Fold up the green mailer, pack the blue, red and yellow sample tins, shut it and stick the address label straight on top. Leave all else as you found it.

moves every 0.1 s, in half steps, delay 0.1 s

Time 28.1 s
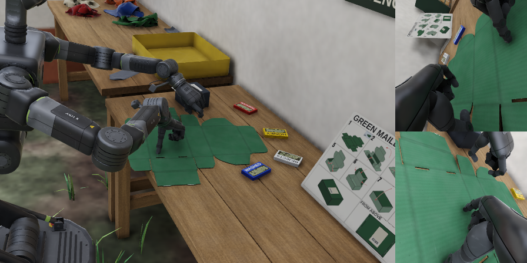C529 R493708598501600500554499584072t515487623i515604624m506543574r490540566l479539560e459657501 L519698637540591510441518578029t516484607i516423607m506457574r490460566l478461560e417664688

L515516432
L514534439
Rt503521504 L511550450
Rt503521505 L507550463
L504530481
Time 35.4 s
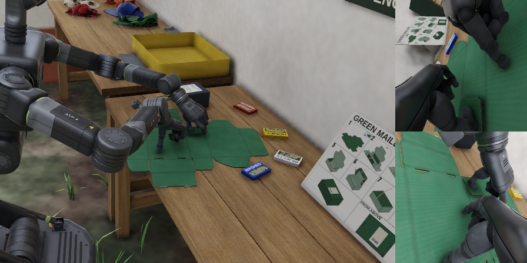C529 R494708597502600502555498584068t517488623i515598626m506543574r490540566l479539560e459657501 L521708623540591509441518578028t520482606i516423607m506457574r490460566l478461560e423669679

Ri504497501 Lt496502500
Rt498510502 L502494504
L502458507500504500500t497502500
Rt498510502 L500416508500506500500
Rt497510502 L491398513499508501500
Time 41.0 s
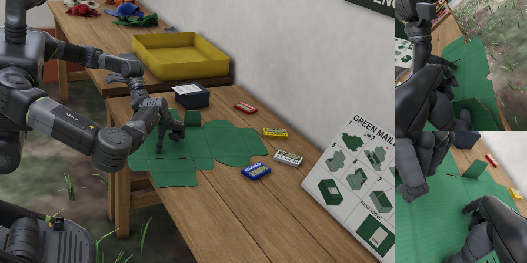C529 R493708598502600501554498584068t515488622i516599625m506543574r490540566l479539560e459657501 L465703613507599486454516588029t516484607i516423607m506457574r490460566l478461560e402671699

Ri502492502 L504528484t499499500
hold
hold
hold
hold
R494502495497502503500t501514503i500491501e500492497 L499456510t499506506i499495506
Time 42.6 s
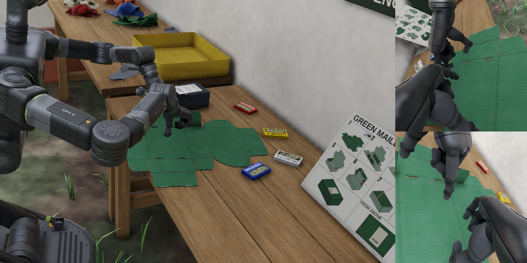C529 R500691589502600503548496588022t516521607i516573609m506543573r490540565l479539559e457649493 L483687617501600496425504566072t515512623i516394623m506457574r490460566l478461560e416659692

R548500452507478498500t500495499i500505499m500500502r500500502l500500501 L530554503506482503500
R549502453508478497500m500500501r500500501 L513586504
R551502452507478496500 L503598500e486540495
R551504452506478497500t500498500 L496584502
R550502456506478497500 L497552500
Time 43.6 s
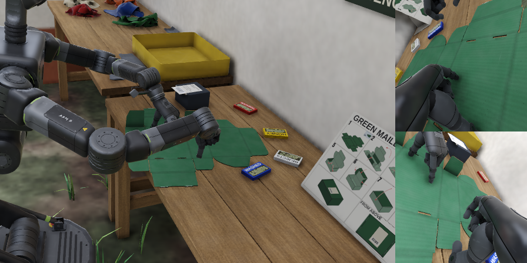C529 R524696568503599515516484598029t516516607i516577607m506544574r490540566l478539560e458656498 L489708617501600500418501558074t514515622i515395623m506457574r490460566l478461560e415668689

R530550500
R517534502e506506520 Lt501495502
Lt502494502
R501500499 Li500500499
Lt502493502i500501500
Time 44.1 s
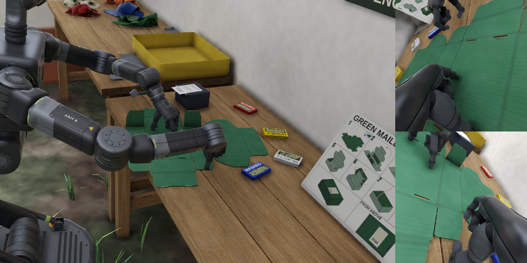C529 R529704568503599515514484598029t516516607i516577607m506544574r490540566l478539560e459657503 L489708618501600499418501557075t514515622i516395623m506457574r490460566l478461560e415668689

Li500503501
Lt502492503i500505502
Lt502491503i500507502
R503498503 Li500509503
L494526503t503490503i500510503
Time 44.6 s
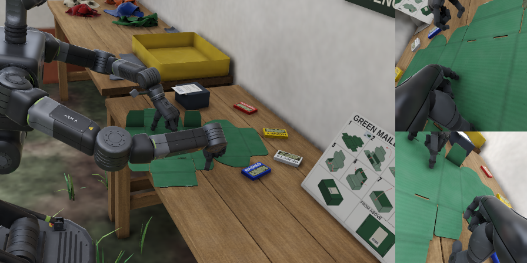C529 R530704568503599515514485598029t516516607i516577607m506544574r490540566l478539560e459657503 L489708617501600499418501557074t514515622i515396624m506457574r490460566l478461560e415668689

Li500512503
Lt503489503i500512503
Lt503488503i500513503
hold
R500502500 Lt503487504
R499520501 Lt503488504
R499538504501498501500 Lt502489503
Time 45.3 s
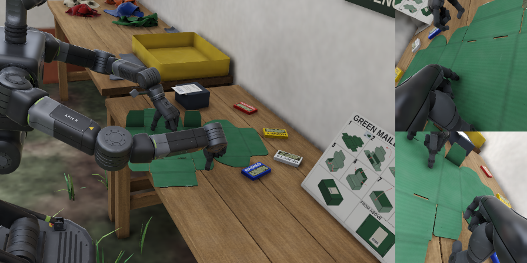C529 R530707568503599515514485598029t516516607i516577607m506544574r490540566l478539560e459658503 L489708617501600499418502558074t515515622i515397624m506457574r490460566l478461560e415668689

R497540506 Lt502490503
R497526509
R498512514
R495506520 Lt503491502
R495506523 Lt503492502
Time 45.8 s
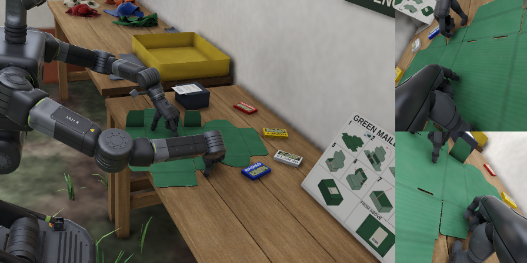C529 R529711570502599516513484598029t516517607i516577607m506544574r490540566l478539560e459661506 L489708617501600499418502558074t514516622i515397624m506457574r490460566l478461560e415668689

R496506521
R496506516
R496506513
hold
Rt501502499 Li501512503
Rt501503499
R498498511
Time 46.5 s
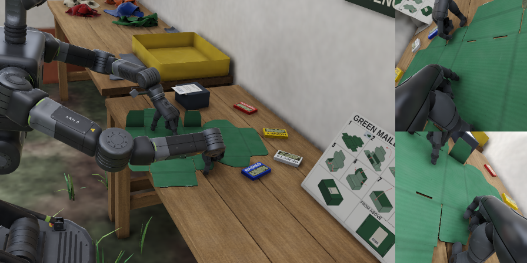C529 R529711572502599515513485598031t515515607i516577607m506544574r490540566l478539560e460661507 L489708617501600499418502558073t514515622i515397624m506457574r490460566l478461560e415668689

R498482511t502503499
R496466516t502503499
R495450523 Li501512503
R493448531t502504498
R491448541t503504498e509474505
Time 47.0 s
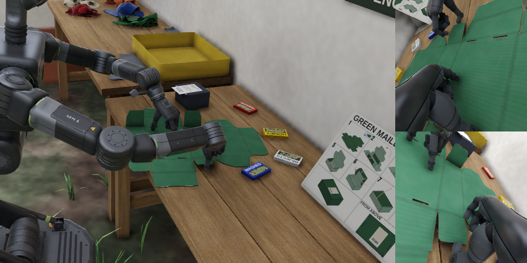C529 R529703574502599516513484598030t515515607i516577607m506544574r490540566l478539560e460658506 L489708617501600499418502557073t515515622i515397625m506457574r490460566l478461560e415668689

R494466527 Lt503493501
R500490494t503503499
R505528466
R507560460t500499500 Lt504494502i501512503
R503568476t499498501 Lt502493502
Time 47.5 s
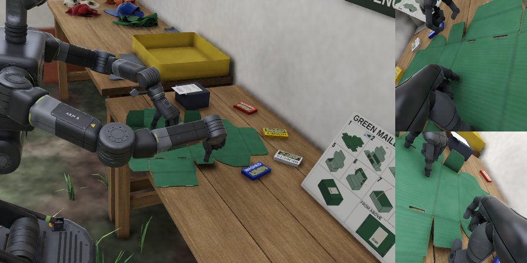C529 R529704572502599516513484598026t518519606i516577607m506544574r490540566l478539560e460658505 L489708618501600499418501557073t515515621i515397625m506457574r490460566l478461560e415668689

R500550497t498497501 Lt502493502
R496522519
R493506537
R492482547
R492452547e509474508
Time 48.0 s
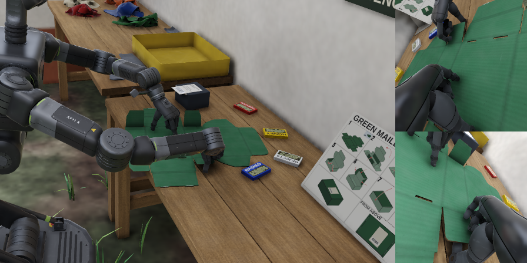C529 R528710576502599516513484598029t516516607i516577607m506544574r490540566l478539560e460661508 L489708618501600499418502557073t516515622i515398625m506457574r490460566l478461560e415668689

R493434548
R489442556 Li501511502
R486462564 Lt501493501
R487480570
R487498573
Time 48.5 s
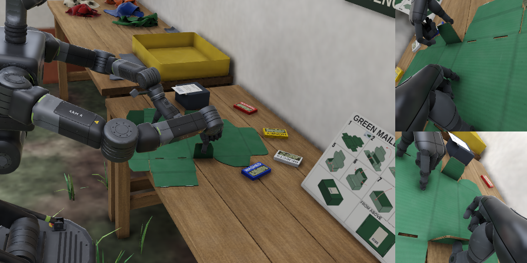C529 R526699590502599516513484598030t516516607i516577607m506544574r490540566l478539560e463655513 L489708618501600499418502557073t515515621i515397624m506457574r490460566l478461560e415668689

R488518568
R489538561 Li501512503
R490552551t501501499
R494546533
R496528516
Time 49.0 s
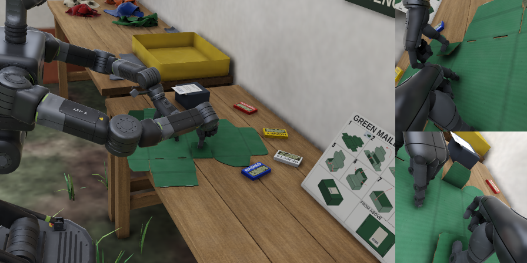C529 R523708605502599516513484598028t516517606i516577607m506544574r490540566l478539560e463660524 L489708618501600499418501557073t515515621i516397624m506457574r490460566l478461560e415668689

hold
hold
Rt500499500 Lt501493502
R503478494e505484489 Lt500493502
R504438487e509464478
R506408479500498500500
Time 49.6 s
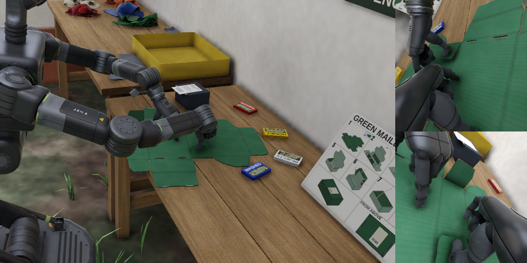C529 R523704604502599516513484598029t516517607i516577607m506544574r490540566l478539560e464657523 L489708618501600499418502557074t515515621i515398625m506457574r490460566l478461560e415668689

R506404473500496500500
R511430456494490500500
R523464431490482502500
R527500421487478502500t500502500i500499500
R525520430490478502500t500504499i500496499m500500499r500500499l501500499
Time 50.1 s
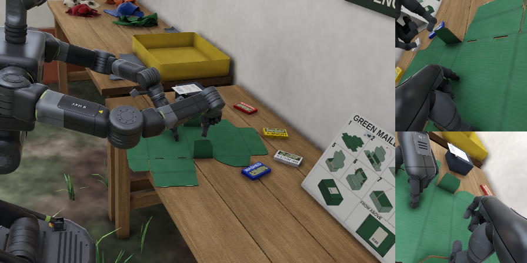C529 R527690591500599511503489599028t516517607i516577607m506544574r490540566l478539560e465649521 L489708618501600499418502557073t515515622i515397625m506457574r490460566l478461560e415668689

R515538451492484500500t500502500i500498500m499500500r499500500l501500500 Lt500493501
R508552477t500503500i500497500m500500499
R501548496t501506499i501494499m500500497r500500498l500501498
R500526500t500501500i500499500m501500500r501500500l500501500 Lt500492502
Rt500498500i500502500m500500501l500500501
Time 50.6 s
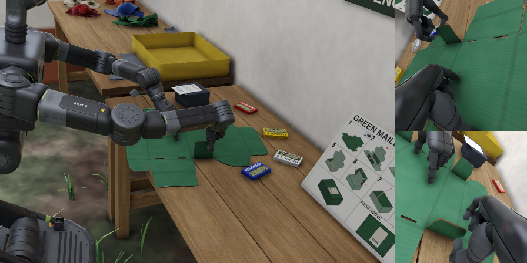C529 R529699584499600507495493600020t517523606i517571607m506544572r490540565l479539558e465651525 L489708618501600499418502557073t515515621i515397624m506457574r490460566l478461560e415668689

R500500500r500500501
hold
Rt500501500i500497500
Rt500504500i500496500
Ri500496500
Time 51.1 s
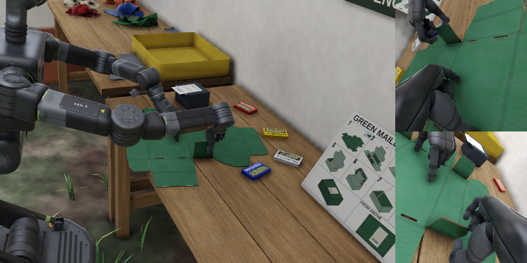C529 R529700584500600507496493600023t516520606i517573607m506544574r490540566l479539560e465651525 L489708618501600499418502557073t515515621i515397625m506457574r490460566l478461560e415668689

Rt501504500i501496500
Ri501496501 Lt499492502
Rt500502500i500496501
Rt500502500i500496500
Rt500503500i500495500
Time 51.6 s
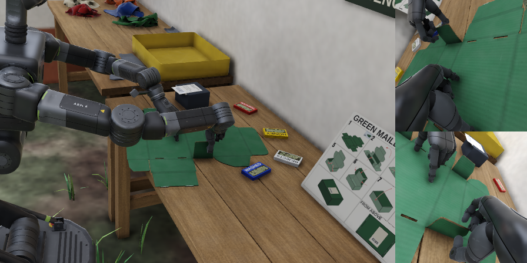C529 R529700584500600507496493600015t517525606i517567608m506544574r490540566l479539560e465651525 L489708618501600499418502557073t515515621i515398625m506457574r490460566l478461560e415668689

Ri501495500
Rt501503500i501495500 Lt500493501
Rt501503500i501495500
Rt500503500i500495500
Rt500503500i500495500 Lt499493501
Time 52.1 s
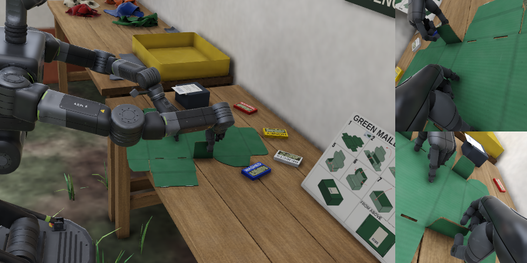C529 R529700584500600507496493600006t518530606i518559608m506544574r490540566l479539560e465651525 L489708618501600499418502557073t515515621i515397624m506457574r490460566l478461560e415668689

Rt500504500i501495500
Rt500504500i501495500
Rt500504500i501495500
Rt500504500
Rt500499500i500499500
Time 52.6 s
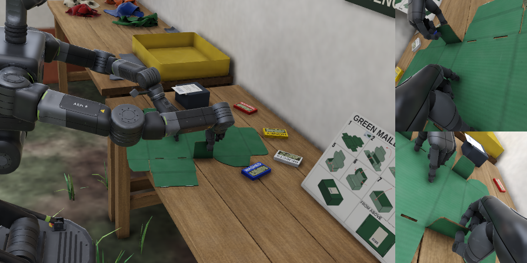C529 R529700584500600507496493600000t518535607i519553608m506544574r490540566l479539560e465651525 L489708618501600499418502557073t515515621i515397624m506457574r490460566l478461560e415668689

Rt500501498i500498498l500500499
Rt501505496i501495496m500500497r500500497l501500497
Rt501507497i501493496 Lt499492502
Rm500500497r500500497
Rt500505498i500495497m500500497r500500497l501500497
Rt500504498i501496497m500500497
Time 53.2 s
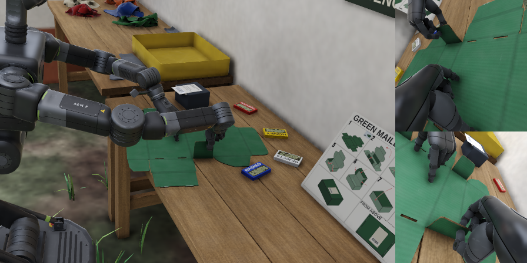C529 R529700585500600507495493600000t518536606i519551607m506544571r490540563l479539557e465651525 L489708618501600499418502557073t515515621i515397625m506457574r490460566l478461560e415668689

Rm500500497r500500497
Rm500500497r500500497l500500498
R500500497m500500497l500500498
hold
Ri501496498m500500497r500501498l500501498
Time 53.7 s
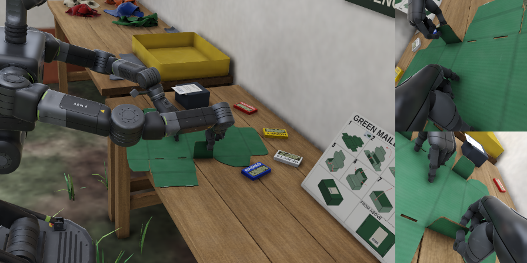C529 R529700584500600507496493600000t517536606i520551607m506544566r491540559l479539553e465651525 L489708618501600499418501557073t515515621i515397624m506457574r490460566l478461560e415668689

hold
Lt500493501
Rt501505498i500495497m500501499r499501499l500501499
R492494500500500497500
R479486499501498493500e497500448
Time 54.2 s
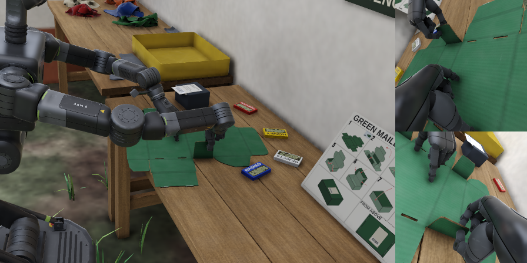C529 R529700584500600507496493600000t517536606i519551607m506545563r490541557l479541551e465651524 L489708618501600499418501557073t515515621i515397624m506457574r490460566l478461560e415668689

R466478495502498489500i501494497r500502499l500501500
R459478494504500481500t501506497i501493496 Lt499493502
R454482493505500477500t502508497i502492495
R453486492506500476500t502509496i502491494
R452490490506500476500t502510495i502490493 Li499511502
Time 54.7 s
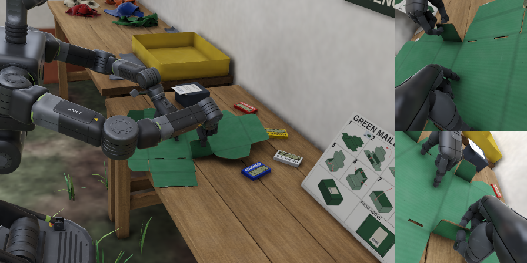C529 R521695583516598510494491599000t517537606i519551608m506545563r490543556l478542551e461653503 L489708617501600498418502557073t514516621i517398625m506457574r490460566l478461560e415668689

R450496492505500474500t503511494i503489492
R450504492503500476500
R452510493505498477500i502488491 Lt500492502
R452518493506498476500 Li498511502
R454524493505500474500
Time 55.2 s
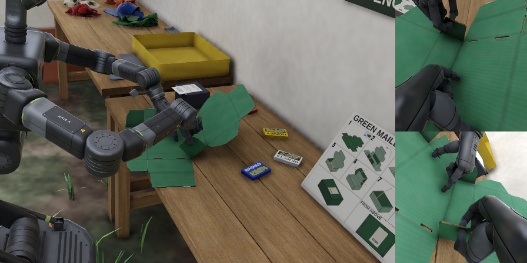C529 R512695581535593514492488599000t516537606i519551608m506545563r490543556l478542551e453656488 L489708617501600498418502558073t514515621i516398625m506457574r490460566l478461560e415668689

R457532493503500476500
R462536494505500477500 Lt501493501
R472534495504498481500e476510472
Lt502493501
R499512501
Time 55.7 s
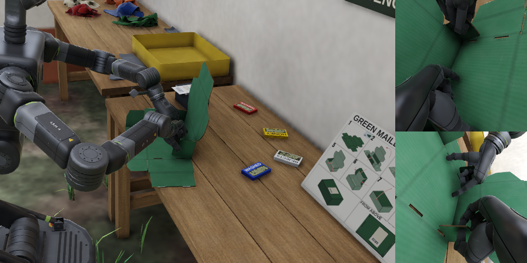C529 R503700579553583518489486598000t517537605i520551608m506545563r490543556l478542551e447658479 L489708617501600499418501558073t513514621i515397624m506457574r490460566l478461560e415668688

hold
Lt503494502
hold
R501506501t502506498i501493496 Li498512503
R500500500500500500500t500500501i500499500
R500496500t500499500i500501500
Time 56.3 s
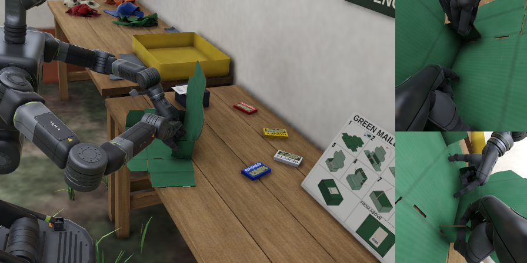C529 R503700580553583518489486598000t517537606i519551608m506545563r490543556l478542551e447658479 L489708617501600499419502558073t514515621i515398625m506457574r490460566l478461560e415668689

R500496500t500498500i500502500 Lt504493502
R500494500t500497500i500502500
R501492501t500497501i500503500
R504476498500500503500t500492500i499512500m500499504r500499504l501498502
R507456496497502506500t500488501i498516500m500500506l501498503 Li499510502
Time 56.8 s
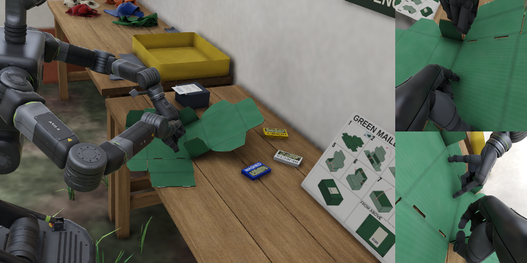C529 R503698579553583518489486598001t516533606i520554608m506545563r490543556l478542551e447657479 L489708617501600499419502558073t514515622i515398625m506457574r490460566l478461560e415668689

R511442491497504509500t498484501i497519499m500500506r500498507l500498505
R510438490497504509500t499487503i498515500m500500506 Lt504494501
R500452486499506516500t499492501m500499505r500501503
R481476479501508525500t500498499i499504500m500499504r500500502l501500502
R467500474501510534500r500500502 Lt504493502
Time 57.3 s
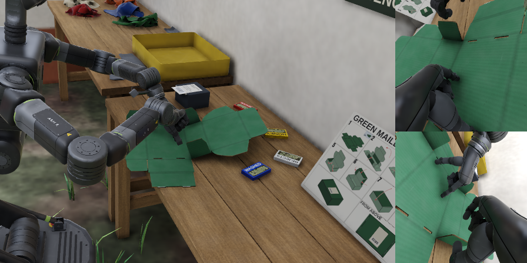C529 R503686576545588515494486599030t515515608i517577608m506544572r490541563l478539556e447651478 L489708617501600499419501558073t515514621i516397625m506457574r490460566l478461560e415668689

R461506472501510537500t501501499l500500502 Li498511502
R460506473503510538500m500500501l500500502
R462506473504512537500r500499501 Li498511502
R461510472503512535500
R458516472502510532500
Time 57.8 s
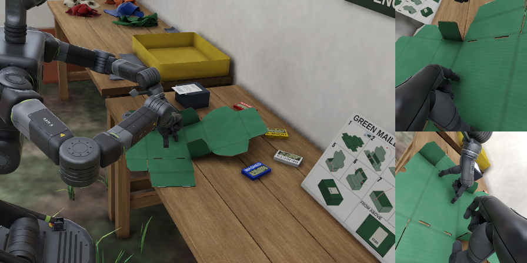C529 R492687569517597515508484598029t516516607i516577608m506543574r490541565l479539559e443650472 L489708617501600499419502558073t515515621i515398625m506457574r490460566l478461560e415668689

R454530470502506527500
R449548469502504516500 Lt504493501
R442564468500502508500e455502460
R438574467
R451572473 Lt504493502
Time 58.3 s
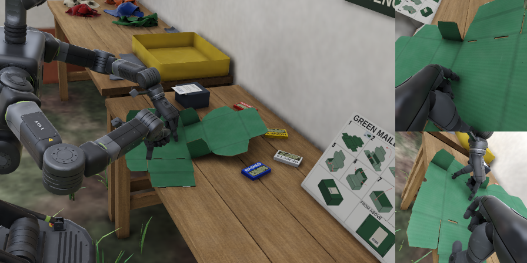C529 R478698561502599516515484598029t516516607i516577608m506543574r490540566l479539559e433651464 L489708617501600499419501558073t514514621i515397624m506457574r490460566l478461560e415668689

R476564488
R494548500
R502534507
R500520511 Li499511502
R498508520
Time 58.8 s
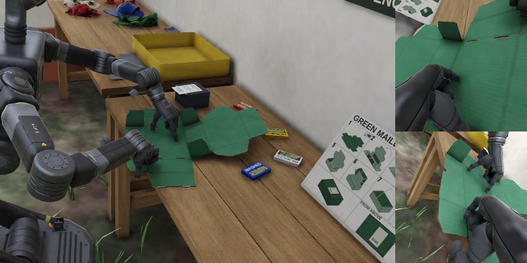C529 R473711558502599516515484598029t516516607i516577608m506543574r490540566l479539559e431655463 L489708617501600499419502558073t514515621i515398625m506457574r490460566l478461560e415668689

R499500524
R499498524
R498500517
hold
hold
